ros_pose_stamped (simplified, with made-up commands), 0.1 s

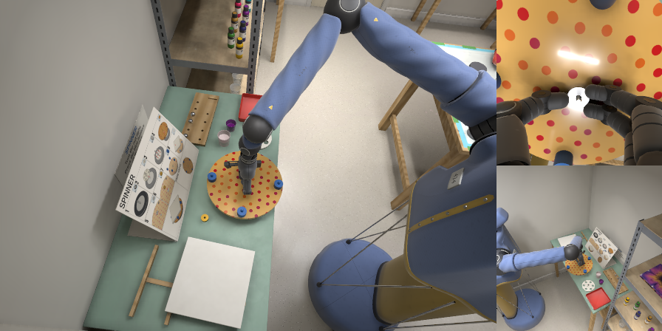R 757 8 61, 1 0 -100, 42 -91 0, 21, tips 0 -26 158, 15 17 160, -15 17 160. Base. Camera 599 550 1114, 14 -50 -85, -93 -37 6
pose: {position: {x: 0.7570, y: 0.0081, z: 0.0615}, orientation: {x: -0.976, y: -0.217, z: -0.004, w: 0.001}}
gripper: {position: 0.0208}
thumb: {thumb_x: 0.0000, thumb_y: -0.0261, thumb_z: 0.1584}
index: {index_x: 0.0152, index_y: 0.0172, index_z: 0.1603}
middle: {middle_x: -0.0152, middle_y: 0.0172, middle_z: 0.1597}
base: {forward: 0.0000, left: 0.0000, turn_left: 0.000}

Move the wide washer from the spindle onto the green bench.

pose: {position: {x: 0.7562, y: 0.0083, z: 0.0710}, orientation: {x: -0.976, y: -0.217, z: -0.004, w: 0.002}}
gripper: {position: 0.0061}
thumb: {thumb_x: 0.0000, thumb_y: -0.0229, thumb_z: 0.1572}
index: {index_x: 0.0152, index_y: 0.0138, index_z: 0.1591}
middle: {middle_x: -0.0152, middle_y: 0.0152, middle_z: 0.1589}
base: {forward: 0.0001, left: 0.0000, turn_left: 0.000}
